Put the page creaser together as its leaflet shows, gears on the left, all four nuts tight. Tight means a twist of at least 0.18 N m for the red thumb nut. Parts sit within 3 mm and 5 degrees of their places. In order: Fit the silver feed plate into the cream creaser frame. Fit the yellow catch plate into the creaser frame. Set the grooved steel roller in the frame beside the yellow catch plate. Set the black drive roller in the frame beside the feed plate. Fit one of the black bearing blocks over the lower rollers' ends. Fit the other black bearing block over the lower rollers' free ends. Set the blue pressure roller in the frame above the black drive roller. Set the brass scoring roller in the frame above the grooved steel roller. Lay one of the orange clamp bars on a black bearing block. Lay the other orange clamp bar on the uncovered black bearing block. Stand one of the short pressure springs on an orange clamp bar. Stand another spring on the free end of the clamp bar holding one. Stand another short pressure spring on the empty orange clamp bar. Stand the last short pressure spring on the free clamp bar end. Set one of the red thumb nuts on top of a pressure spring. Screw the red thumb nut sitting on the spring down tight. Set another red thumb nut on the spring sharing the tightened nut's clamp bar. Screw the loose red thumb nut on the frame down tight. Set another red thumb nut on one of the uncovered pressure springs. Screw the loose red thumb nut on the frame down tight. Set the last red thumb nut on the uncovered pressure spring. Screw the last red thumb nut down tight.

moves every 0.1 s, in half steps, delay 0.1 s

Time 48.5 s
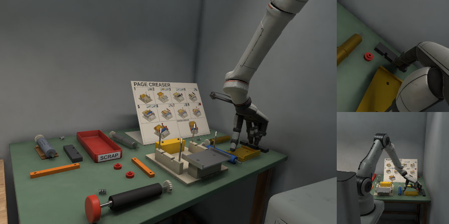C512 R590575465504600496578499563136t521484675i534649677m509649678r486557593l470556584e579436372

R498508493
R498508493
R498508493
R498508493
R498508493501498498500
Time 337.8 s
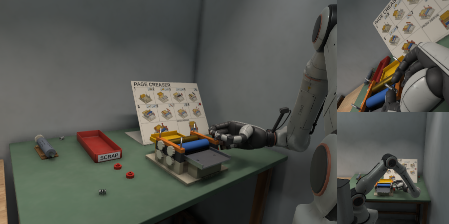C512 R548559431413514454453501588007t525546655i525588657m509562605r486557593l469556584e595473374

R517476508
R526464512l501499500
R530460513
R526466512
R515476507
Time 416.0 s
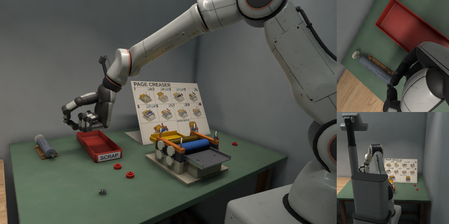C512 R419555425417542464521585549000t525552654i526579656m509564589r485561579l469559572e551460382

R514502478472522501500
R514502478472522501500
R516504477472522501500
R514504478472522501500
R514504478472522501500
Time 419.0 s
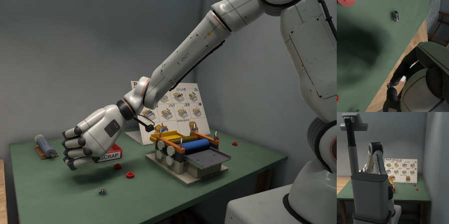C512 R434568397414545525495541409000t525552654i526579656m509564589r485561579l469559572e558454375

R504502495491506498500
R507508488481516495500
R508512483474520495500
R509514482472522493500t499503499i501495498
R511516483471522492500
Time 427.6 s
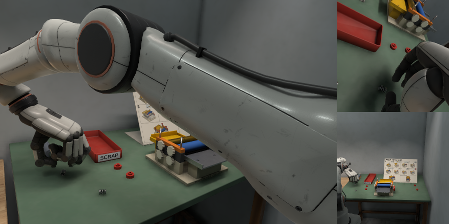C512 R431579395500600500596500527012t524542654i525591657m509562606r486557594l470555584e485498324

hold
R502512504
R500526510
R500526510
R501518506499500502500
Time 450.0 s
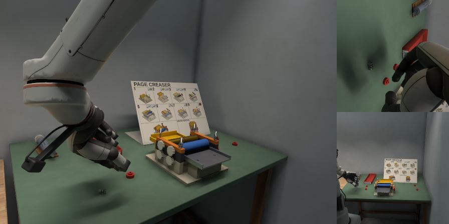C512 R473568379562570536434523571012t524543655i525591657m509562605r486557594l470555585e528449295

R494508498497520530500
R495508496497522530500
R497510498497522530500
R498512499496522528500
R498512499496524528500
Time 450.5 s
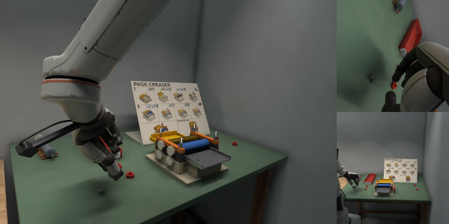C512 R470572378546586522445508583012t524543655i525591657m509562605r486557594l470555585e531448295

R498512499495524529500
R500512500493524528500
R501512498493524525500
R502512501494524524500
R502510501496520522500
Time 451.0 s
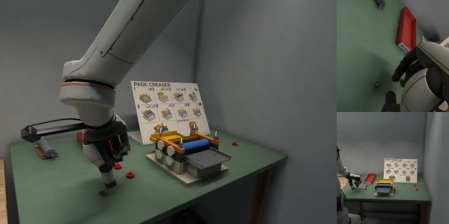C512 R468577377526596508465501594012t524543655i525591657m509562605r486557594l470555585e533447295

R503508500498514516500
R504504498498508509500
hold
hold
R496510499500494500500
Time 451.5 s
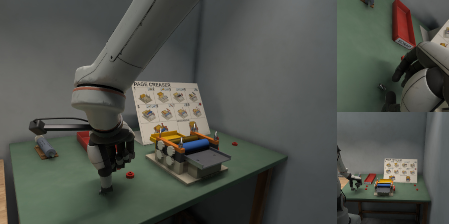C512 R468579377514599503477500597012t524543655i525591657m509562605r486557594l470555585e534447296

R491522498500490500500
R494526498500492500500
R497520498502494501500
R497514498
R498512499
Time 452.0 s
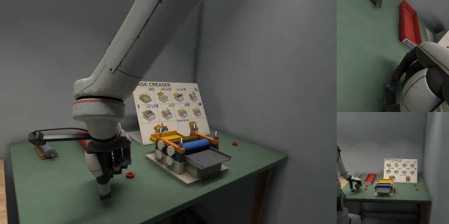C512 R466584376514599504471500596012t524543655i525591657m509562605r486557594l470555585e531448298

hold
hold
hold
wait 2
R503500500
R503502500
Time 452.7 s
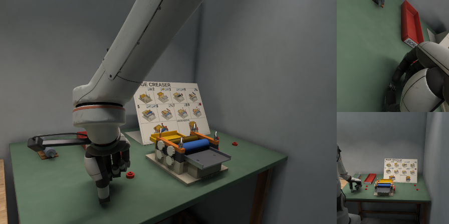C512 R466586376514599505470500595012t524543655i525591657m509562605r486557594l470555585e530449299

hold
R501502498
R501502498i499500500
Rt500505500i500497500
R503502500t500506499i500495500
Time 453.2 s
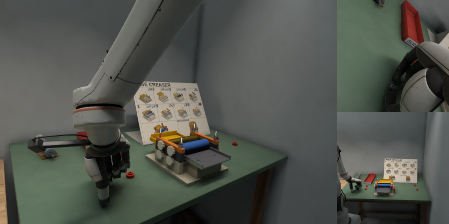C512 R466587376513599505470499596012t524543655i525591656m509562605r486557594l470555585e530449299

R503502500
Ri500495500
Rt500501500i501495500
Rt500501500
Rt500502500i501496500
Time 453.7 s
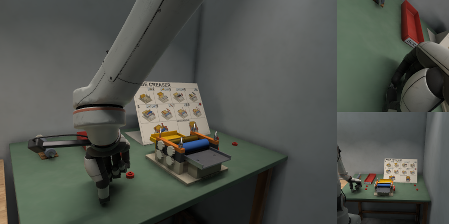C512 R466587377513599505470499596002t524549654i525585656m509562605r486557594l470555585e530449299

Rt500503500i500496500
Rt500503500i500496501
Rt500499500i499500501
Rt500501499i500499499m500500499r500501498l500501498
Rt500503498i500498498m500500496r500500496l501500496
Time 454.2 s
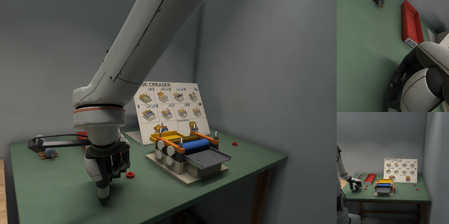C512 R465587377513599505470499596000t524551655i526581657m509562605r486557594l470555585e530449299

Rt501504499i501497499m500500495r500500496l501500496
Rm500500495r500500496l501501496
Rm500500495r500500496l500501497
Rt500503499m500500496r500501496l500501497
Ri500497499m500501496r500501497l500501497
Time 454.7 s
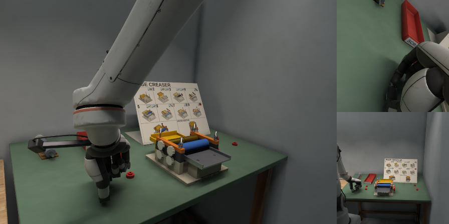C512 R466587376513599505470500596000t525552654i526580656m509562598r486557588l470557579e530449299

R503498500
R501490498r500502498
R501482498
R500464500
R500452503500504500500t501504498i501496498m500500498r499501498l500501499
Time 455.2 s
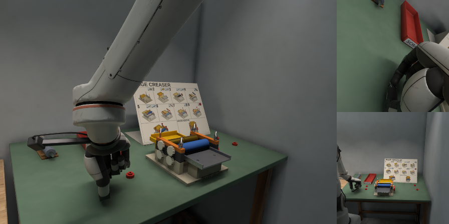C512 R466585376513599505470500596000t524552654i526580656m509563594r486559584l470558576e531448298

R507454511504516498500t501505498m500501497r499501497l500501498
R514466521510528497500m500501496l500501497
R519476528514532498500r500501497
R521480529515532497500m500500498
R521480529517534498500r500501498
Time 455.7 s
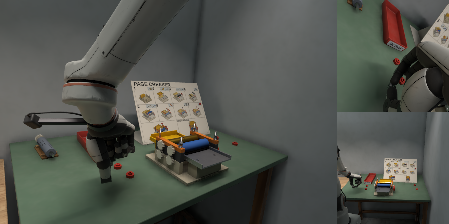C512 R468575381515598508488493599000t525552654i526580656m509564590r486560581l469559573e533447296

R521482529518534499500
R521482529518532499500
R521484529521532499500
R519482528523532500500
R519484525522530502500
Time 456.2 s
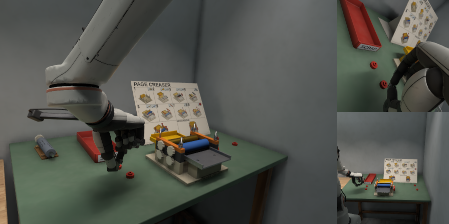C512 R474570389520596519519477596000t525552654i526580656m509564590r486561580l469559573e527450299

R520484526524530501500
R520486526524528501500
R519484528524528501500
R519484528526528502500
R519486525528526504500
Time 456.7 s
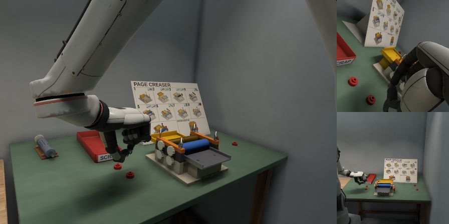C512 R479565397524591533544459580000t525552654i526580656m509564590r486561580l469559573e520454303

R520486523528526504500
R520486523528526504500
R519486525528526507500
R517488524528524507500
R518488522529524505500
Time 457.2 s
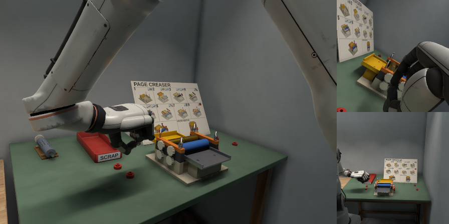C512 R484560405530582548563445555000t525552654i526580656m509564590r486561580l469559573e512459308

R517488521529524505500
R516488522531522506500
R517490524531522506500
R517490521529522508500
R515490519531520509500
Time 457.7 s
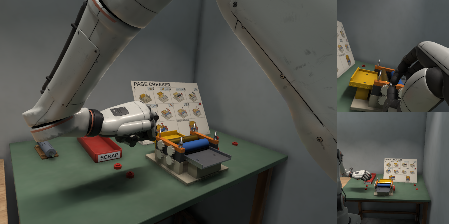C512 R488557411537569562576439523000t525552654i526580656m509564590r486561580l469559573e506466315

R515490519531520509500
R515492519531520509500
R516490518531518509500
R515490517530518511500
R514492518530518511500
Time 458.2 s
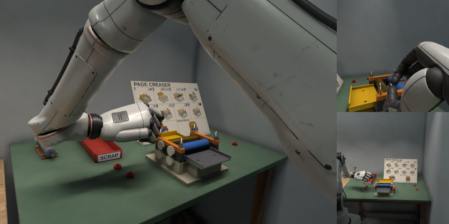C512 R492553418545554572582444491000t525552654i526580656m509564590r486561580l469559573e501475321

R514494518530518511500
R512492517530518511500
R512490517531518512500
R512492517531516512500
R512494517530516511500
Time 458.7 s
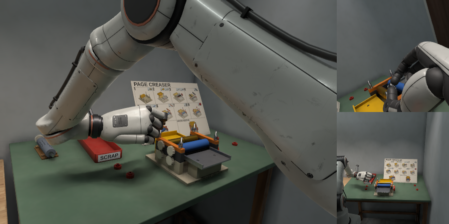C512 R496550423553537576583460462000t525552654i526580656m509564590r486561580l469559573e498483328

R511494516531516512500
R511494516530516513500
R512494514530514513500
R509494515529514512500
R509496512526514512500
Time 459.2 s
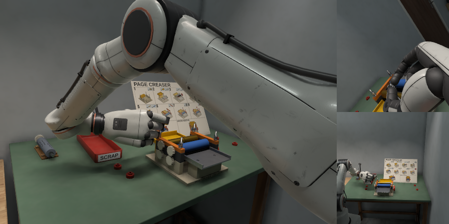C512 R499548427561521576579484441000t525552654i526580656m509564590r486561580l469559573e497492335

R508508509518510509500
R506520505512504504500
R503516502
hold
R501496498
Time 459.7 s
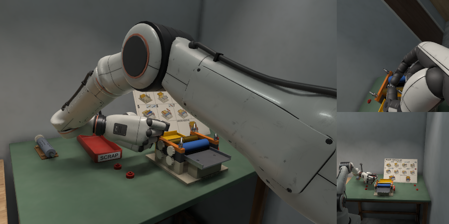C512 R500550429566513574574499433000t525552654i526580656m509564590r486561580l469559573e496499338

Rt500503499i500497499
Rt500501500i500498500m500500502r500500502l501500501
R502502497i500498499m500499504r500499503l501499503
R504506495m500499505r500499504
R505506496t500502499i500497499r500499503l501499503
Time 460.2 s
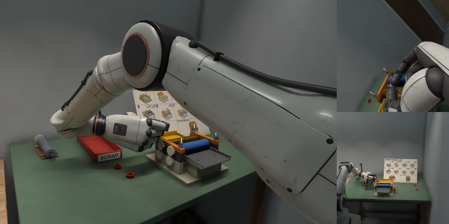C512 R500550429566513574575499433000t524552655i526580657m509563591r486560582l469559574e496498338

R504504498
hold
R501502498
hold
R503502500m500500502r500500501
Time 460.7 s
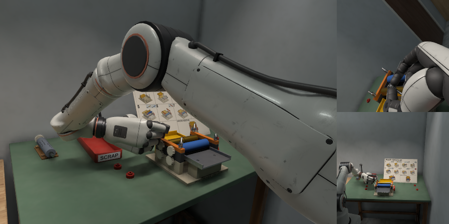C512 R500552429566513574575499433000t524552655i526580657m509562594r486559585l470558577e496499338

R503502500
R504504498
hold
R503502500
R501506498
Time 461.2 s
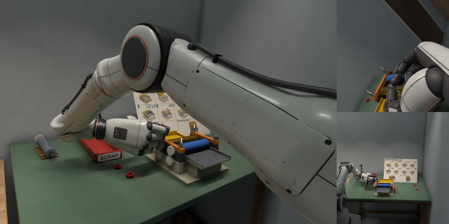C512 R500553429566513574575499433000t524552655i526580657m509562596r486559585l470558577e496499338

R501508498
R501508498
R501508498
R503510500
R503510500
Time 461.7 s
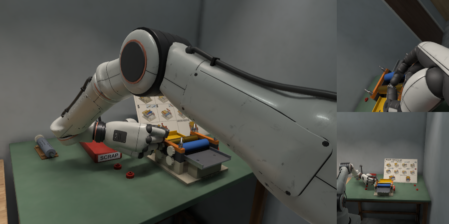C512 R500556429566513574575499433000t524552655i526580657m509562596r486559585l470558577e496501339

R503508500
R501506498
hold
hold
hold
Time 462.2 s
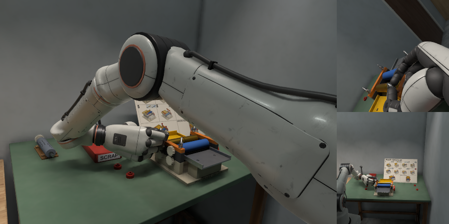C512 R500558429566513574575499433000t524552655i526580657m509562596r486559585l470558577e495502339

Rt500501500i500499499
R503500500500502500500t501500500i500499500
Rt500499500i500501500
R503498500t500498500i500502500
Rt500497500i500503500
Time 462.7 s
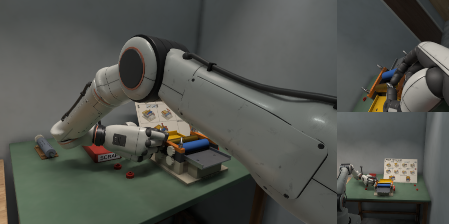C512 R500558429567513573574499433000t524551655i526581657m509562596r486559585l470558577e495503339

Rt500497500i500503500
Rt500496500i499506500m500500503r500500503l500499502
Rm500498505l500500504
Ri499503500m500498505
Rm500499504r500500503l500500502
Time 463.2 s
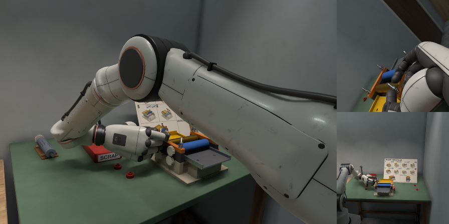C512 R500558429567513573574499433006t524546655i525587657m509561600r486559588l469557580e495503339

Rm500500503l500500502
Rm500501503r500500503
Rr500499502l500500502
Rl501499501
Rr500499501l501499501
R504494498r500499502l501499501
R504486498
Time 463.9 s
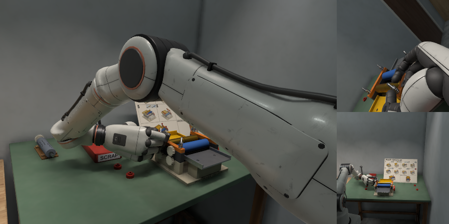C512 R500558429567513573574499433007t524546655i525588657m509561605r486558592l470556583e495503339

R501474498499498502500
R501464498
R499462492496498505500
R492470481489494511500
R485488471479492517500
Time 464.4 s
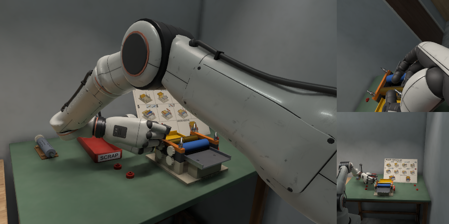C512 R500551428565516574575499434007t524546655i525588657m509561605r486557594l470556584e497497337

R483510464474490520500
R481524462473488522500t500495500i499505500
R479528461471488521500t500491500i499508500
R479528461470488522500i499507499
R478528460468488521500
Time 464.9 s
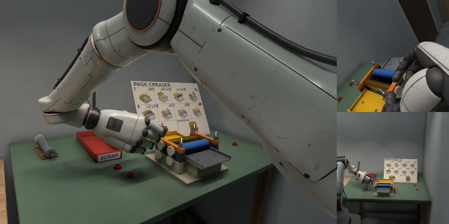C512 R494556419552543574582499442014t524542655i524592657m509561605r486557594l470556584e499483329

R478528460468488521500
R480528464470488519500
R480528464468488518500
R478528463466488517500
R480530464466488517500
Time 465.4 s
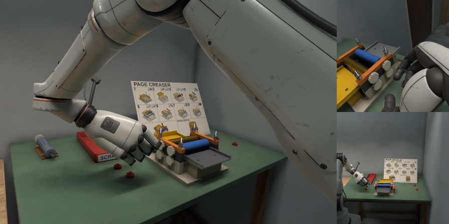C512 R487565409536568564587500451020t524537655i524596656m509561605r486557594l470556584e502474323

R480530467466488517500
R482528468468488515500
R481526470468488515500
R484522475472490513500
R491516483480492510500
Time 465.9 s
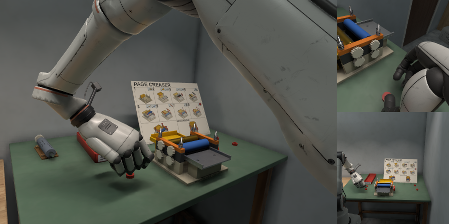C512 R478576398517590541593499463020t524537655i524596656m509561605r486557594l470556584e505471321

R496508489488494506500
R499502494
hold
hold
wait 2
R509512515
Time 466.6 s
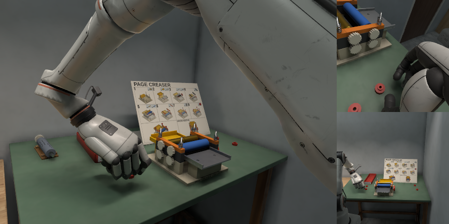C512 R476579395511594532594500467020t524537655i524596656m509561605r486557594l470556584e505471321

R515524527
R513528525
R508518516500500500500
R505514509
R505510506
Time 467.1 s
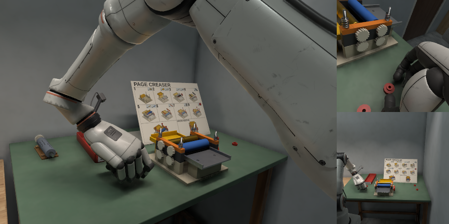C512 R478584400512594532594500466020t524537655i524596656m509561605r486557594l470556584e504474325

R505506504
hold
hold
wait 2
R503500500
hold
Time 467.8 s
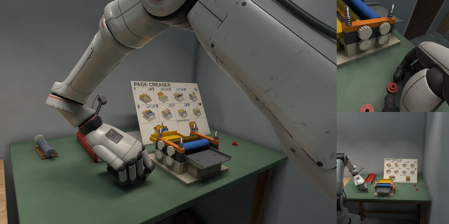C512 R479586401512594532594500466020t524537655i524596656m509561605r486557594l470556584e504475326

R503502500
hold
R501500498
R501500498t500508500i500495500
hold
Ri501495500
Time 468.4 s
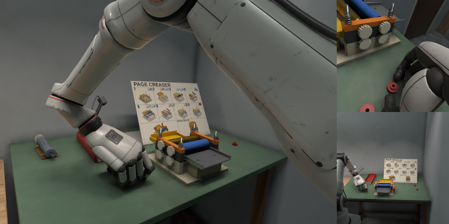C512 R479587401511594532594500466018t524538655i524595656m509561605r486557594l470556584e504476326

Rt500501500i501495500
R503500500i501495500
Rt500501500i500495500
Rt500502500i500495500
Rt500499500i500499500
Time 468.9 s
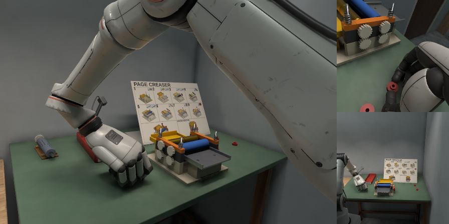C512 R479587401511594532594500466009t524544654i525588656m509561605r486557594l470556584e504476326

Rt500502499i500498499m500501498r500500497l500500498
Rt501504498i501496497m500500495r500500496l501500496
Rr500500496
Rt500506498i501494498m500500495r500500496l501501496
Rt500504499i500497499m500500496r500500496l501501496
Rt500502500i500498500m500500496r499500496
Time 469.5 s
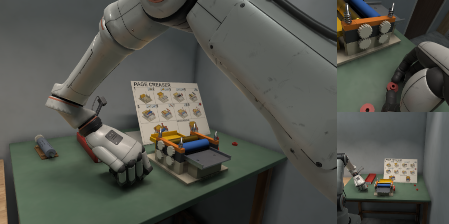C512 R479587401512594532594500466007t525545654i525585655m509561600r486557590l470556580e504476326

Rm500500496r499501496l500501497
R501494498m500501497
R501486498m500501499r500502499l500501499
R501474496
R502458491
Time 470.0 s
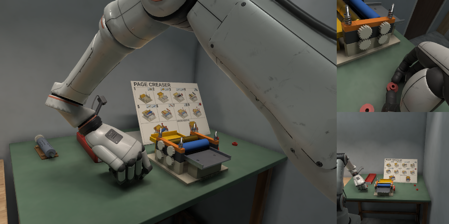C512 R479586401511594532594500467008t524545654i525586656m509562594r486558584l470558576e504475326

R512442484493494502500
R531434476484486505500t500503499
R550434475478480506500t500504499i500497499m500500499r499501499
R564440479475476506500i501496498m500501498r499501497l500500499
R575448488474476505500t501505498i501495498m500501497l500501498
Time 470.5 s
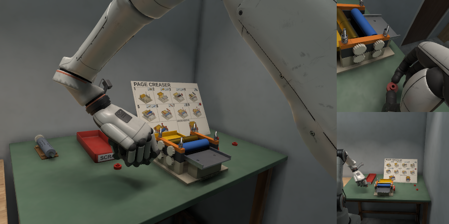C512 R484571396506597523597500476008t524545654i525586656m509563594r486559584l469558576e514464319

R585452498473476502500m500501497r500501497l500501497
R591460507473476499500t501506498i501495498m500500497r500502497
R597466515473476499500i501494498m500500498
R602470521474476498500
R603474527475478496500
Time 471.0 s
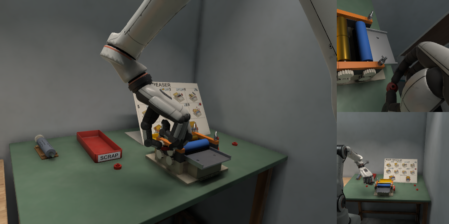C512 R507559394499600498600501500008t524545654i525585656m509564590r486561580l469559572e530453313

R601480530476478494500
R601486536476478494500
R602490539479478494500
R599492542481480492500
R598496543482480491500
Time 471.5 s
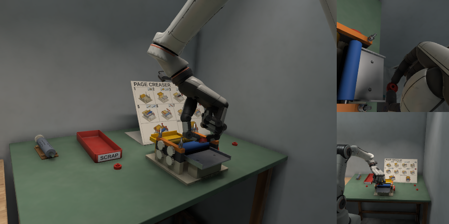C512 R532555401503597477598501519008t524545655i525585656m509564589r486561580l469559572e539453317

R597500548482480491500
R594502548482480491500
R596506552483478489500
R592510554483478489500
R589512554483480489500
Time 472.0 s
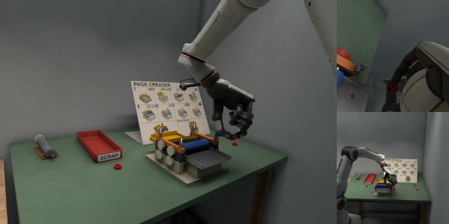C512 R562554414517590459592501540008t524545655i525585656m509564589r486561580l469559572e544458328

R588516556484480488500
R586518559485478486500
R582522561485478486500
R579526561484478485500
R576530565485476483500
